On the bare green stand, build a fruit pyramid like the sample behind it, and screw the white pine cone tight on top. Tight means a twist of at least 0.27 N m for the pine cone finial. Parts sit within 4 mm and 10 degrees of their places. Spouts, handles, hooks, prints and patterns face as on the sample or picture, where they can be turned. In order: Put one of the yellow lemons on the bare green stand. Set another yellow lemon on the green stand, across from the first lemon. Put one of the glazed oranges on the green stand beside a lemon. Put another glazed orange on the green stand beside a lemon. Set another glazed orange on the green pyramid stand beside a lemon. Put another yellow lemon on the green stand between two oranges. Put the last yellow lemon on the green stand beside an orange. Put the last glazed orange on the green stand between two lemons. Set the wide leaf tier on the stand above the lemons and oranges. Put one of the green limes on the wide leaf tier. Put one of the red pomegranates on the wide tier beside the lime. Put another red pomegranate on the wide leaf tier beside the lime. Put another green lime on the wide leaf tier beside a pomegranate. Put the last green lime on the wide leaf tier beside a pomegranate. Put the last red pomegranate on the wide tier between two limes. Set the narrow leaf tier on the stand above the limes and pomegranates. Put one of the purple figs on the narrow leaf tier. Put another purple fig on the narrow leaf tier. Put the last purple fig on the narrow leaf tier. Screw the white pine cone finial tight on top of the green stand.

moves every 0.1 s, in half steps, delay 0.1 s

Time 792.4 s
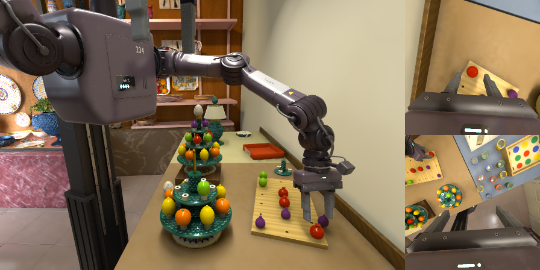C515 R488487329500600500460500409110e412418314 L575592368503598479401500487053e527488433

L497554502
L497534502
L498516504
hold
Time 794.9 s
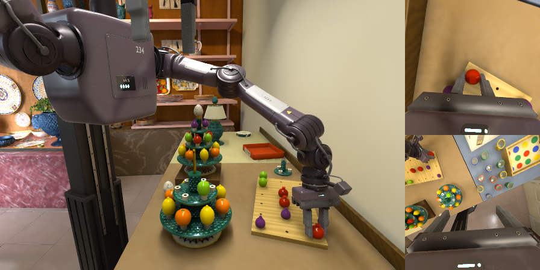C515 R488487329500600500460500409110e412418314 L575603368502598480401500487033e523498428

L461450517500514500500
L426454524500526500500
L414450527500532500500
L410450525498536501500
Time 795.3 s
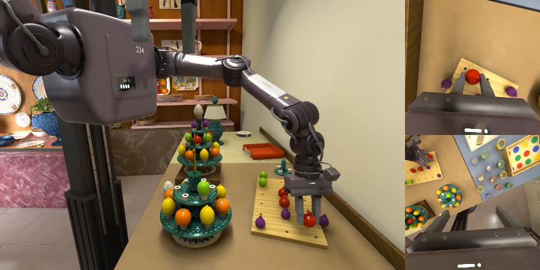C515 R488487328500600500460500409110e412418314 L567593370501598480400501497033e529488440

L410450522499536503500
L412450521501536502500
L414448520501536502500
L414448520501534502500
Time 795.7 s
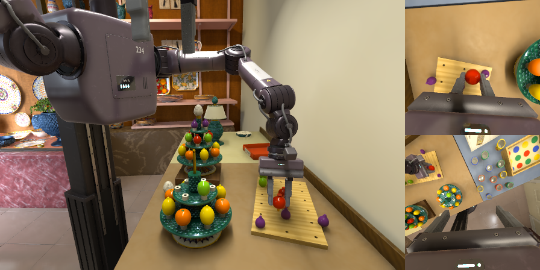C515 R488487329500600500460500409110e412418314 L548582375495598479403501524033e532478453

L414448520500534500500
L413446518500536500500
L412446517501536502500e494462506
L413448516501534502500e493460504
